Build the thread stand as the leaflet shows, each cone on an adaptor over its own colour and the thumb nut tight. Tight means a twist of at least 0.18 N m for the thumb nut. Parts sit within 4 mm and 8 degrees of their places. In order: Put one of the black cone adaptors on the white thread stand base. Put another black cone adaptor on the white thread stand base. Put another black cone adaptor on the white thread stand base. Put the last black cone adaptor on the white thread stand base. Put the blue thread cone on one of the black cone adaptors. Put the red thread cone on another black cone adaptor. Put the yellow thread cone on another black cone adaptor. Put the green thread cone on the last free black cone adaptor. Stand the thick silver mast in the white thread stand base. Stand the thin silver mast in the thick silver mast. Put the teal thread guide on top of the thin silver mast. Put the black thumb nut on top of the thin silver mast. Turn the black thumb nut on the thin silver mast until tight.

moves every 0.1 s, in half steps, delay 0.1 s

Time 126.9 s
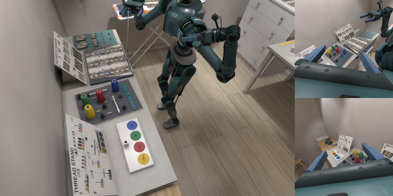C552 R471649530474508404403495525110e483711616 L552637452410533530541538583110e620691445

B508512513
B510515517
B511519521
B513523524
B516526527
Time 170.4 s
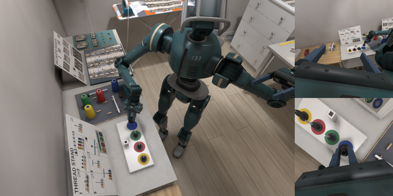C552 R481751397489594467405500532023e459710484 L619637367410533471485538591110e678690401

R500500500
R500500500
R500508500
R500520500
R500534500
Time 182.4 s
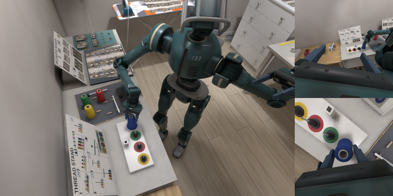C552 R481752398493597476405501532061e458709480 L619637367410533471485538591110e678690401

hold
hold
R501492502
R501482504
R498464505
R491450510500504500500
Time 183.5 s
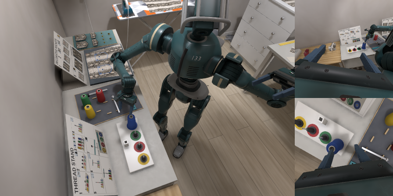C552 R469737406488596476412501547065e453701488 L619637367410533471485538591110e678691401

R402494573497542503500
R407498580497540503500
R412500587497540503500
R418504591497542503500
R423508593500542504500
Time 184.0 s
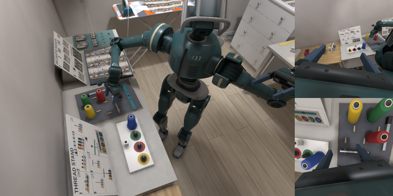C552 R443736427477595481437501578074e451688513 L619637367410532471485538591110e678691401

R433510591500540504500
R443512583498536505500
R461512559499526503500
R477510533500516500500
R489506515500508500500
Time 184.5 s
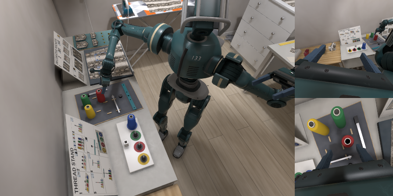C552 R425739451468594489469500595074e453668529 L619637367410532471485538591110e678691401

R498502505
hold
hold
R496512500
R491524499501502502500
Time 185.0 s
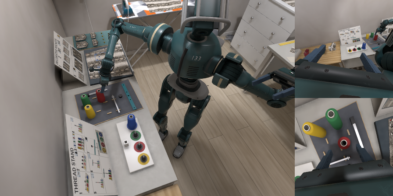C552 R424740452468594490471500596074e453668529 L619637367410533471485538591110e678690401

R486540497
R481552497
R481550497
R485542495
R490528496
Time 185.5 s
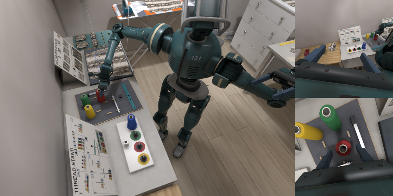C552 R421750451467594491472500596074e453676526 L619637367410533471485538591110e678690401

R495516498
hold
hold
R498500501500500500460
R498500501500500500460
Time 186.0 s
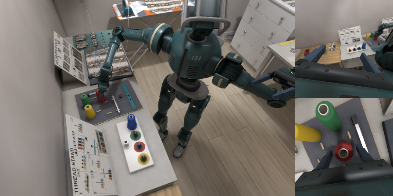C552 R419755451467594491472500596074e454679525 L619637367410533471485538591110e678690401

R500500500500500500460
R500498500500500500460
R500498500500500500460
R500500500500500500490
R500500500500500500490
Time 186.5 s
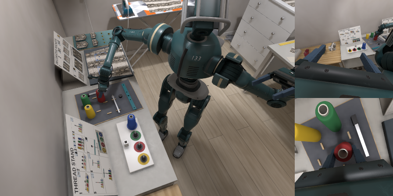C552 R419755451467594491471500596049e454679525 L619637367410533471485538591110e678690401

R500500500500500500490
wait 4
R501490497
R503476492500498500500
R508458471500492500500
R515444447500484500500
R526444419500476500500
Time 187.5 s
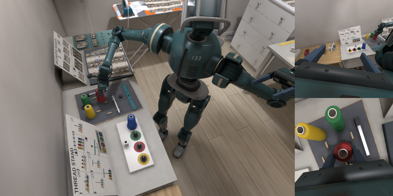C552 R420748446468594489467500594049e453679525 L619637367410533471485538591110e678690401

R536452400500468500500
R544460390500466500500
R552468387500466500500
R559474388498468501500
R565478392498468501500
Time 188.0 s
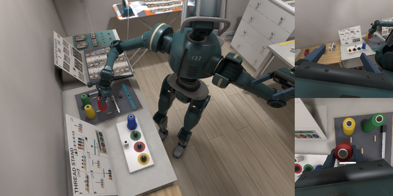C552 R434736414473594479438500579049e450695500 L619637367410533471485538591110e678690401

R573480396500468500500
R579482400500468500500
R585486406497468499500
R589486411497470499500
R593488414500470500500
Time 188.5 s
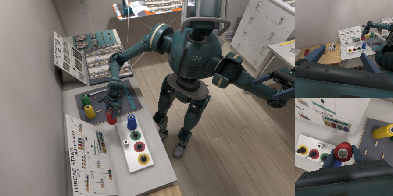C552 R453732389480594472419500558049e452700478 L619637367410533471485538591110e678690401

R597490419500468500500
R603492425500466500500
R608492431500466500500
R606496441497468499500
R597500451497470499500
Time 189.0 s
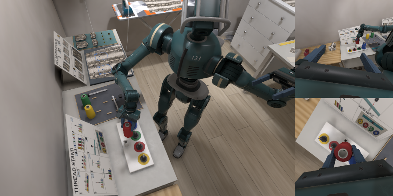C552 R485729367491594467404500528049e462700451 L619637367410533471485538591110e678690401

R570502466500476500500
R543502479500484500500
R520502492499492498500
R506500498
hold
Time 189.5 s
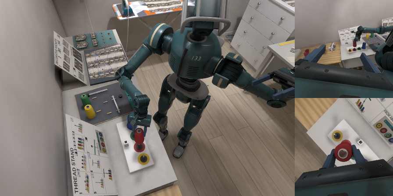C552 R496730361495594465401501515049e466700444 L619637367410533471485538591110e678690401

hold
R499508498
R499520496
R500534496
R500546496
R499552496
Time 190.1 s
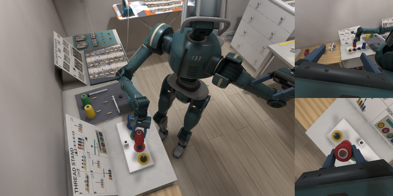C552 R496734360496594466401501515049e467701445 L619637367410533471485538591110e678690401

R499554498
R498550501
R498544501
R500534500
R502524499
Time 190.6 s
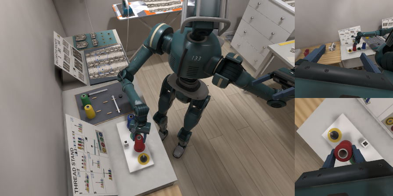C552 R495748360496594466401501515049e469706448 L619637367410533471485538591110e678690401

R500514500
R500506500
R500504500
hold
hold
R500500500
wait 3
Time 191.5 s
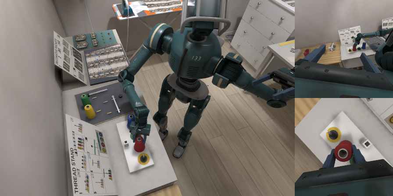C552 R496752360495594465401501515049e470707448 L619637367410533471485538591110e678691401

R500500500500500500516
hold
hold
hold
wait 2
R501492502
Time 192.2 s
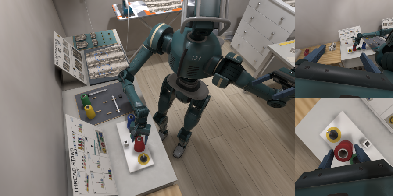C552 R496752360495594465401501515065e470707448 L619637367410533471485538591110e678690401

R500480504
R495460509501502502500
R484446515501506502500
R456446524500514500500
R425456532500522500509
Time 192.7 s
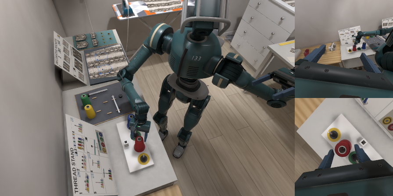C552 R493742363494594465402500518065e465704450 L619637367410533471485538591110e678690401

R401470539502528499500
R387482545500532500500
R383490553500534500500
R384494559500534500500
R387496567500534500500
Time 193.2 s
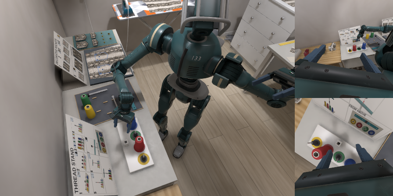C552 R464736375484594469411500546074e455700465 L619637367410533471485538591110e678691401

R391498571500534500500
R394500574502532499500
R398502579502532499500
R403504586500534500500
R407508591501536502500
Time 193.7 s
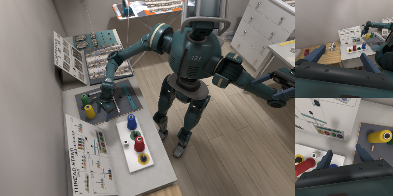C552 R437736394477594475428500569074e450696481 L619637367410533471485538591110e678691401

R414510588501536502500
R424512580500534500500
R446512560500524500500
R467510537500516500500
R485506517
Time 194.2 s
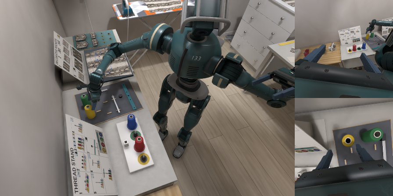C552 R415738416470594484452500588074e448692498 L619637367410533471485538591110e678690401

hold
R500500500
hold
R500502500
R497510499
R492522497
R484540493
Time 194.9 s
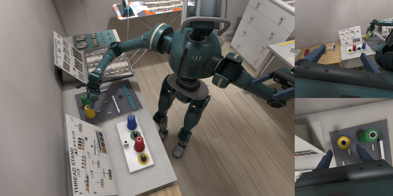C552 R413740418469594485455500589074e448692499 L619637367410533471485538591110e678690401

R479552491
R481552490
R486544493
R491530495
R495516498
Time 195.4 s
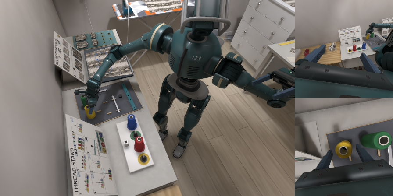C552 R408753416469594485455500589074e450697494 L619637367410533471485538591110e678690401

hold
hold
R500500500500500500460
R500500500500500500460
R500500500500500500460
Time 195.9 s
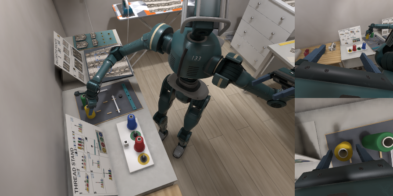C552 R408755416469594485455500589070e450697494 L619637367410533471485538591110e678690401

R500500500500500500460
R500500500500502500460
R500500500500500500490
R500500500500500500490
R500500500500500500490
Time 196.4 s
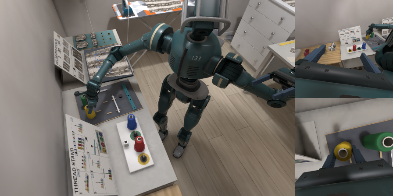C552 R408755416469594485455500589048e450697494 L619637367410533471485538591110e678690401

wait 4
R501490497
R504478494
R517458483500494500500
R532440468500488500500
R551432450500482500500
R569436434500478500500
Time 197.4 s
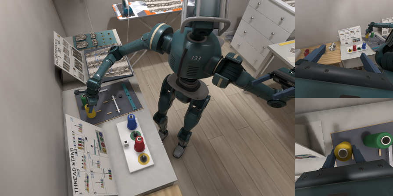C552 R411746412470594484451500587048e449695493 L619637367410533471485538591110e678690401

R578444426500474500500
R582450424500474500500
R586454423500474500500
R589460421500474500500
R590464423500476500500e519506424
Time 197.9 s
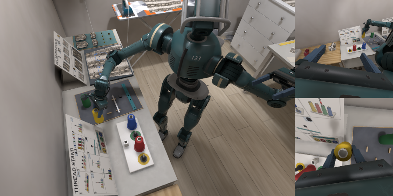C552 R433731392475594477432500573048e449694478 L619637367410533471485538591110e678690401

R593468424500476500500
R595470426499474498500
R596474427499474498500
R599478429498474501500
R601482430498474501500
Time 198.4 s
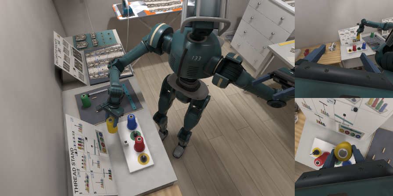C552 R459722371482594471416500555048e455694456 L619637367410533471485538591110e678690401

R602488432500472500500
R603494433500472500500
R604506437499472498500
R599518441499472498500
R584534452498474501500
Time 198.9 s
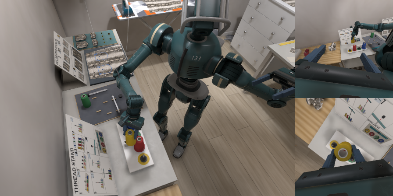C552 R487720352490594467405500531048e468691436 L619637367410533471485538591110e678690401

R565544463498478501500e545518473
R541540477499486498500e532520487
R518528491e514512497
R506514498
hold
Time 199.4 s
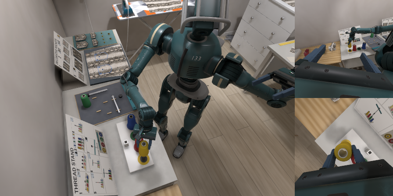C552 R503729343496594466401501515048e477693429 L619637367410533471485538591110e678690401

hold
R497508499501500502500
R497518497
R498534494
R498544494
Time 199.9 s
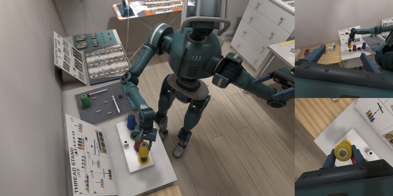C552 R503732342495594466401500515048e478694429 L619637367410533471485538591110e678690401

R499552496
R499554498
R500550500
R500542500
R500532500
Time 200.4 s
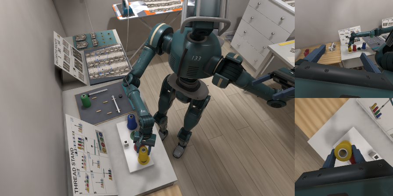C552 R502746342495594466401500515048e480699431 L619637367410533471485538591110e678690401

R500524500
R500514500
R500506500
R500504500
hold
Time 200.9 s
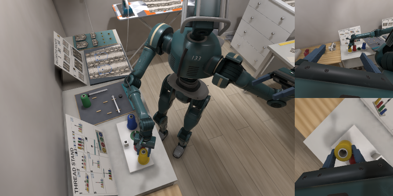C552 R502751342495594466401500515048e481700431 L619637367410533471485538591110e678690401

hold
R500500500
hold
hold
hold
R500500500500500500516
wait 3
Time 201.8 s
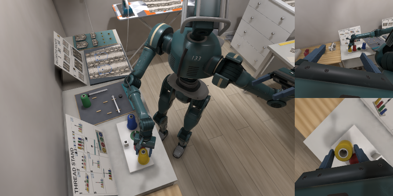C552 R502751342495594466401500515064e481701432 L619637367410533471485538591110e678690401

hold
hold
R501492502
R500480504
R496462510
R488450518500504500500
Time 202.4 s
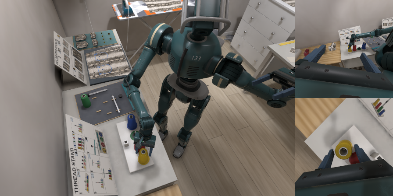C552 R502748342495594466401500515064e481700432 L619637367410533471485538591110e678690401

R466450533500512500500
R439458548500518500500
R417472561500524500500
R403484569500528500510
R398490575502528499500
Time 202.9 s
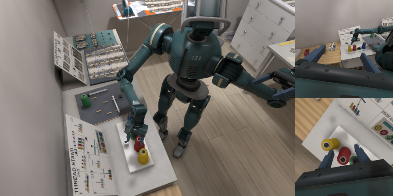C552 R487737355489594466405500530064e469698440 L619637367410533471485538591110e678690401

R397494577502528499500
R400496578500528500500e458504579
R401498580500528500500e463504581
R403498581500528500500
R405500585502526499500
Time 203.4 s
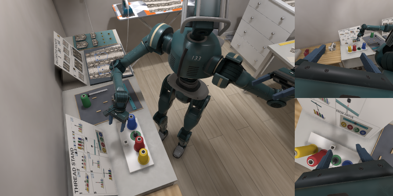C552 R456735379480594471418500557074e454699467 L619637367410532471485538591110e678691401

R407500586502526499500
R408500588500528500500
R411502589500528500500
R413502590500528500500
R414504592500528500500
